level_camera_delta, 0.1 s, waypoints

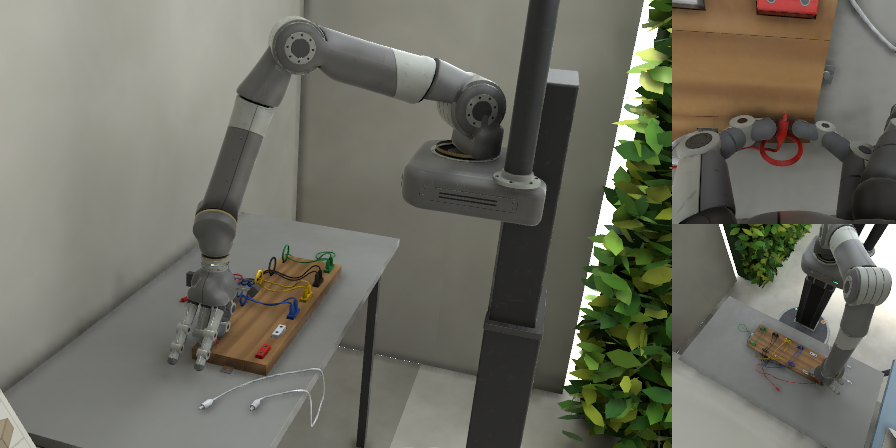R -224 818 1340, -2 100 -5, -30 -5 -95, 18, tips 0 -21 158, 30 125 156, 0 20 160, -30 125 157. Base. Camera 851, 2 37 93, 100 -6 0

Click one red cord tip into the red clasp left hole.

R500504500500500500499t500500500i500500500m500500500r500499500 B500500500
